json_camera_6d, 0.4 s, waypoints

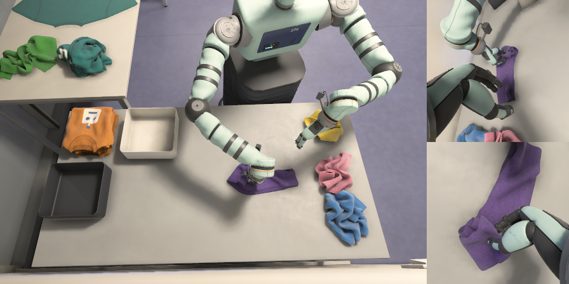R 129 137 1040, -60 10 80, 71 53 47, 5, tips 14 32 103, 18 50 105, 4 49 105. L 336 -8 959, 10 37 92, 79 -59 15, 39, tips 12 -14 104, 18 -65 105, 3 -65 105. Base. Camera 1797, -3 -42 -91
{"right": {"position": [0.129, 0.137, 1.040], "rotation": [0.373, -0.844, 0.385, 0.709, 0.527, 0.468], "gripper": 0.005, "thumb": [0.014, 0.032, 0.103], "index": [0.018, 0.050, 0.105], "middle": [0.004, 0.049, 0.105]}, "left": {"position": [0.336, -0.008, 0.959], "rotation": [-0.601, -0.716, 0.355, 0.793, -0.590, 0.153], "gripper": 0.039, "thumb": [0.012, -0.014, 0.104], "index": [0.018, -0.065, 0.105], "middle": [0.003, -0.065, 0.105]}, "base": [0.000, 0.000, 0.000]}

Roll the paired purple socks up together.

{"right": {"position": [0.137, 0.142, 1.042], "rotation": [0.362, -0.850, 0.383, 0.849, 0.470, 0.240], "gripper": 0.023, "thumb": [0.012, 0.023, 0.104], "index": [0.018, 0.055, 0.105], "middle": [0.004, 0.054, 0.105]}, "left": {"position": [0.336, -0.008, 0.959], "rotation": [-0.609, -0.710, 0.353, 0.787, -0.597, 0.156], "gripper": 0.039, "thumb": [0.012, -0.014, 0.104], "index": [0.018, -0.065, 0.105], "middle": [0.003, -0.064, 0.105]}, "base": [0.000, 0.000, 0.001]}
